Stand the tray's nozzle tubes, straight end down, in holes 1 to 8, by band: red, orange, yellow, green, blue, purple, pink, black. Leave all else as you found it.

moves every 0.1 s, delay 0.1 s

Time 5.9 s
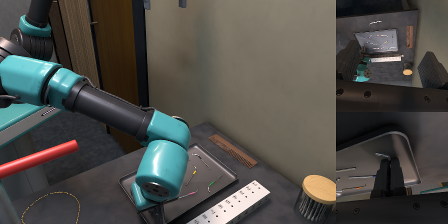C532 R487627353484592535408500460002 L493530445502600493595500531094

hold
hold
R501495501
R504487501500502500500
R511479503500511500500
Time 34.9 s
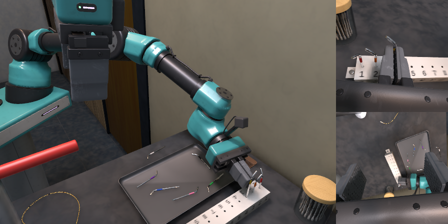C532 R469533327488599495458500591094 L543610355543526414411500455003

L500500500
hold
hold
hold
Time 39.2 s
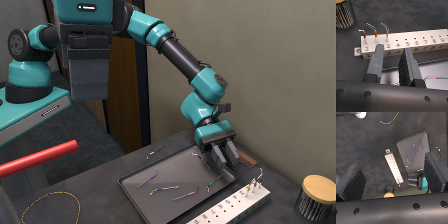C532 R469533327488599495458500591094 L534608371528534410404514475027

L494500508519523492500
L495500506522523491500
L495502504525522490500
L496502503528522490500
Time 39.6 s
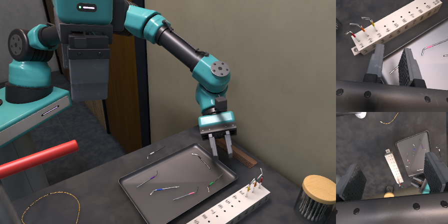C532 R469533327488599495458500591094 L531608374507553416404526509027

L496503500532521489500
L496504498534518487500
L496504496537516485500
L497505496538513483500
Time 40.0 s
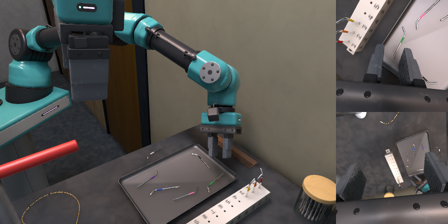C532 R469533327488599495458500591094 L529609375496585448418527550027

L496505494538510480500
L496505493538507478500
L495505492533504478500
L495508492526501480500
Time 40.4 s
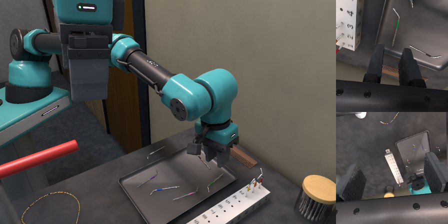C532 R469533327488599495458500591094 L528611373517598500434512574027

L496508493518500484500
L497512495509500492500
L499509498503500497500
hold
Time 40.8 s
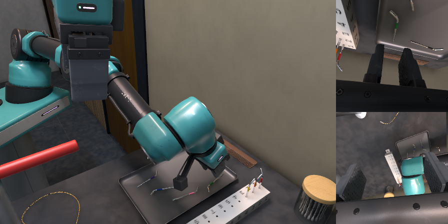C532 R469533327488599495458500591094 L526614370538589525436505577027

L500501499
hold
hold
L501505501500500500484
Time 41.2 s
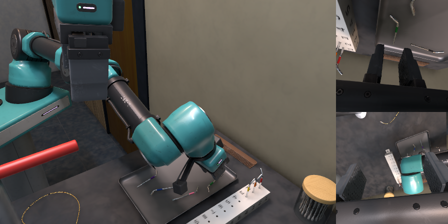C532 R469533327488599495458500591094 L526616370538589526436505577027

L502511502
L502516503
L502516502
L502514502
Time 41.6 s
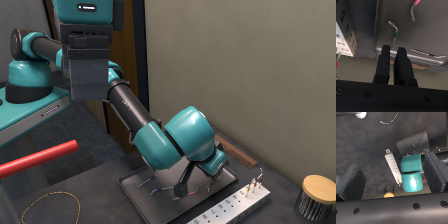C532 R469533327488599495458500591094 L527621371538589526436505577011

L501512501
L501508501
L501506500
L501504500
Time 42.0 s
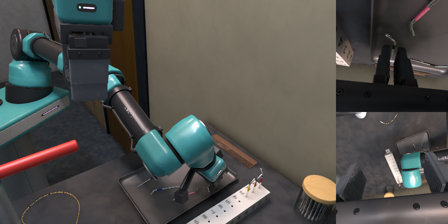C532 R469533327488599495458500591094 L527625371538589526436505577011

L500503500
hold
hold
L500502500500500500490
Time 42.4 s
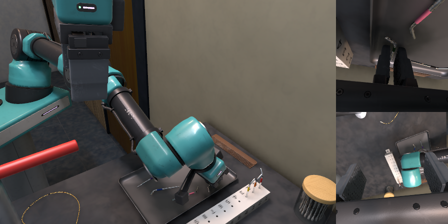C532 R469533327488599495458500591094 L527626371538589526436505577010

hold
hold
hold
hold
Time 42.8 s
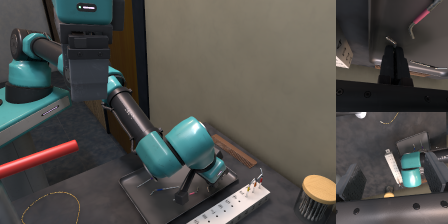C532 R469533327488599495458500591094 L527626371538589526436505577002

hold
L500495500
L501487500499500501500
L502476501492498504500
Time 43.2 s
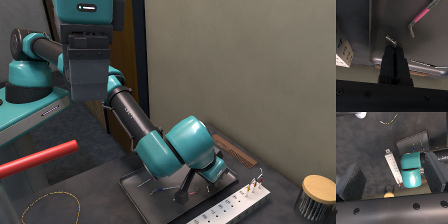C532 R469533327488599495458500591094 L527624371538589526436505577002

L503471501482495508500
L504471502471492512500
L503479501463488516500
L503481500459484516500
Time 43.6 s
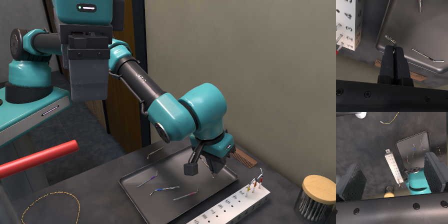C532 R469533327488599495458500591094 L528614372525597499428519567003

L503484498459481515500
L503485496461478514500
L503487494463476513500
L503489492465474513500
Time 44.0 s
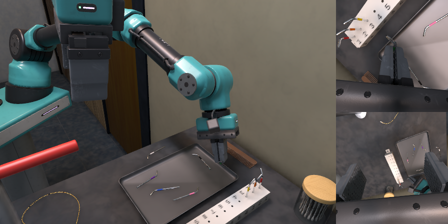C532 R469533327488599495458500591094 L530607370513584448408530525003

L503492490468473512500
L504495487471473511500
L505497486475475511500
L508502481481479509500
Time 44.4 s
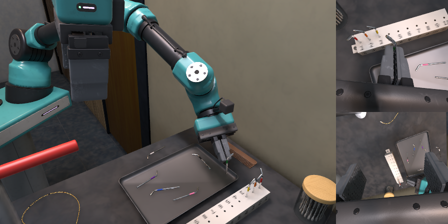C532 R469533327488599495458500591094 L531604365528557423404514476003

L511507475487484507500
L511509474492490504500
L510510479
L508508486
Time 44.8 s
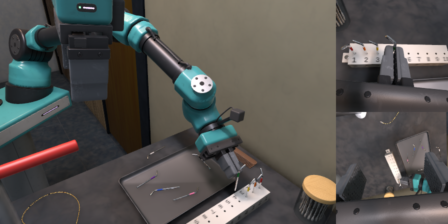C532 R469533327488599495458500591094 L536606356539547421410500456003

L505506491
hold
L500501498
hold
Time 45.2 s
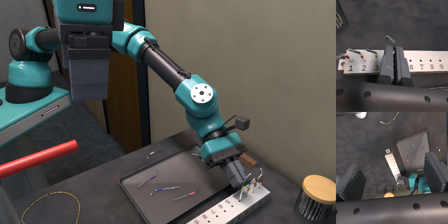C532 R469533327488599495458500591094 L538608352540546421411500455003

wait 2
L500502500
L500504500
L500506500
L500504500
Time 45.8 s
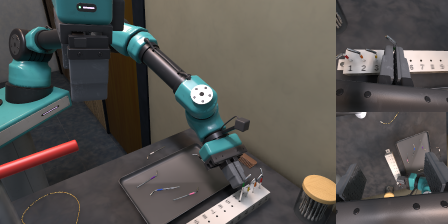C532 R469533327488599495458500591094 L538609352539546421410500456003

L500503500
hold
L500502500
L500502500
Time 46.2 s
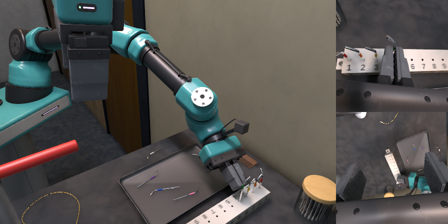C532 R469533327488599495458500591094 L538611352540546421410500455003

L500503500
L500504500
L500505500
L500505500
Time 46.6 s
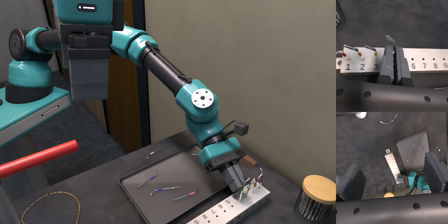C532 R469533327488599495458500591094 L538612352540546421410500455003

L500506500
L500506500
L500506500
L500505500
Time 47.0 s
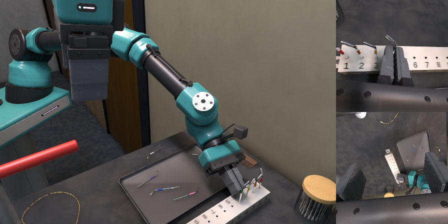C532 R469533327488599495458500591094 L538615352540546421410500455003

L500505500
hold
hold
hold
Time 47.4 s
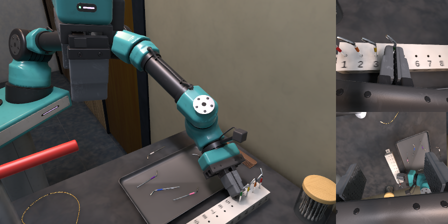C532 R469533327488599495458500591094 L538617352539547421410500456003

hold
L500500500500500500511
hold
hold
hold
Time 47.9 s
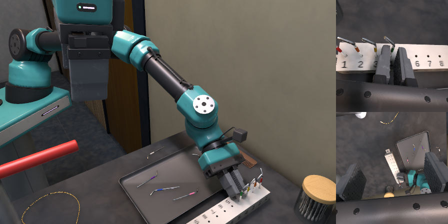C532 R469533327488599495458500591094 L538616352540546421410500455014

L499499501
L497498505
L492496511501501500500
L481495518505506497500
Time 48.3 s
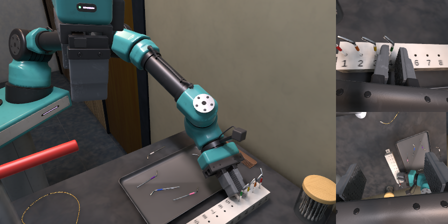C532 R469533327488599495458500591094 L537616353540546421410500455014

L474493521510513494513
L475494517516520492500
L477497512521525490500
L477498510524530488500
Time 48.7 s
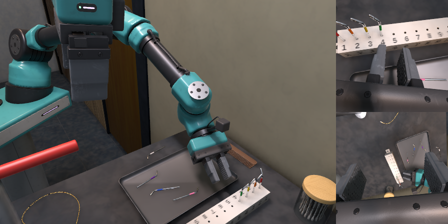C532 R469533327488599495458500591094 L527613361527557423404516478027

L475498510528533487500
L472499507530535485500
L471499505531536485500
L470500503532536484500
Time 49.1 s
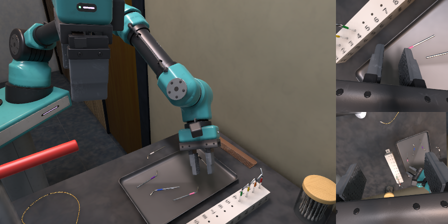C532 R469533327488599495458500591094 L517613365509579440410532528027

L470500501533536483500
L472501499532534483500
L473501498532533483500
L475503497527528484500
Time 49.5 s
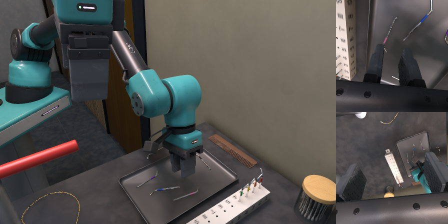C532 R469533327488599495458500591094 L503613365511598483453520586027

L477506497521521487500
L483508498513513492500
L489509499506506496500
L494507500
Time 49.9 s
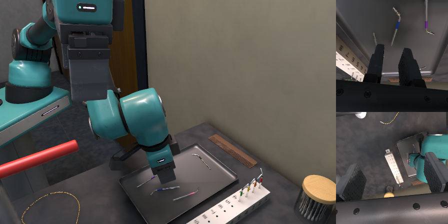C532 R469533327488599495458500591094 L495615364524597504479501598027

hold
L500500500
hold
hold
hold
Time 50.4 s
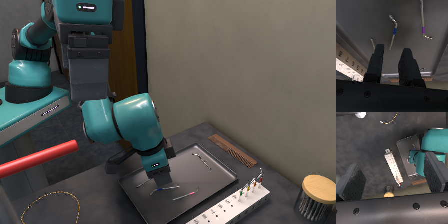C532 R469533327488599495458500591094 L493617365525597505480500598027

L500506500500500500484
L500511501
L500515501
L500515501
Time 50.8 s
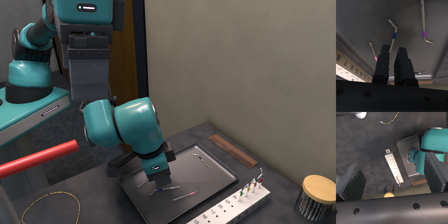C532 R469533327488599495458500591094 L493621365525597505480500598011

L499515500
L499512500
L500510500
L501506500
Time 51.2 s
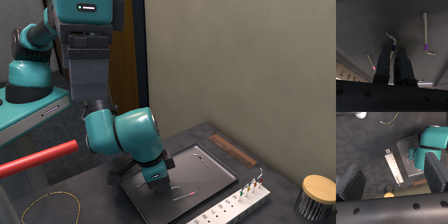C532 R469533327488599495458500591094 L493626365525597505480500598011

L500504500
hold
L500502500
L500502500500500500490
hold
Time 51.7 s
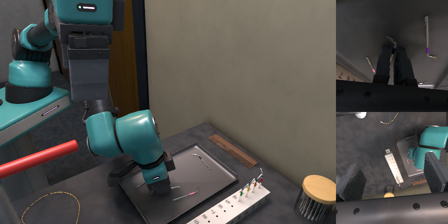C532 R469533327488599495458500591094 L493627365525597505480500598009

L500502501
hold
hold
hold
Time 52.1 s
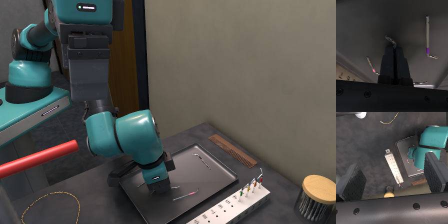C532 R469533327488599495458500591094 L493627365525597505480500598003

L501496500
L503489500500500501500
L510480498497496504500
L517476497492490508500
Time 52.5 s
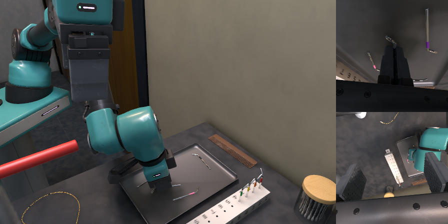C532 R469533327488599495458500591094 L494624365524597505480500598003

L520479498486483514500
L521484498481477519500
L522488497477474520500
L523490495474474520500
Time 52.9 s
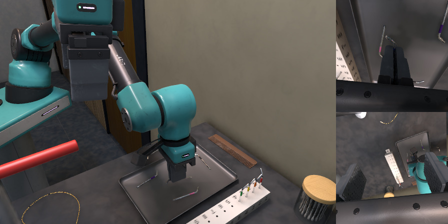C532 R469533327488599495458500591094 L503615364503599485451514586003

L524491494473474519500
L525491493472473518500
L525492492471472518500
L525493491470472517500
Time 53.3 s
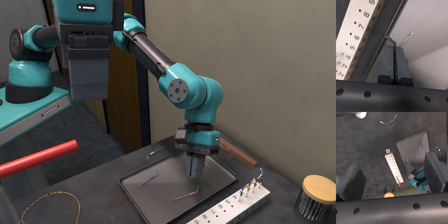C532 R469533327488599495458500591094 L513611361491583446417525551003

L523494489471473515500
L522494489472474513500
L519496489474476512500
L517498490476478511500
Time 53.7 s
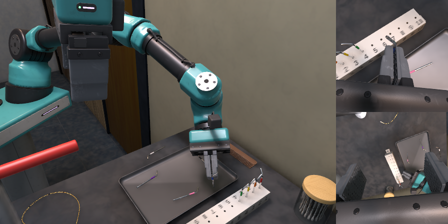C532 R469533327488599495458500591094 L523608356505552415401516505003

L516499488479481509500
L517500488483485507500
L514502488490491505500
L511504490495496502500
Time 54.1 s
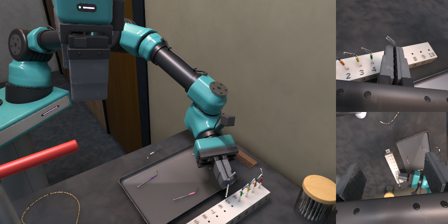C532 R469533327488599495458500591094 L531607350523528407403501476003

L507505491
L504505495
L501502497
hold
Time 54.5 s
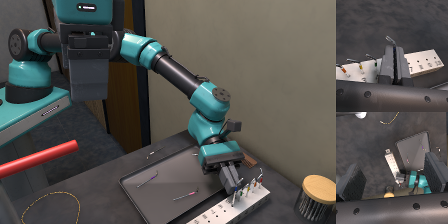C532 R469533327488599495458500591094 L533609348524526406403500475003

hold
hold
L500501500
L500503500
L499504500
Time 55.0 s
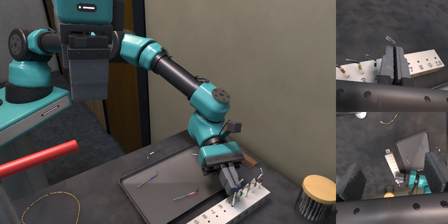C532 R469533327488599495458500591094 L533609348524526406403500475003

L500503500
L500502500
L500502501
L500502500
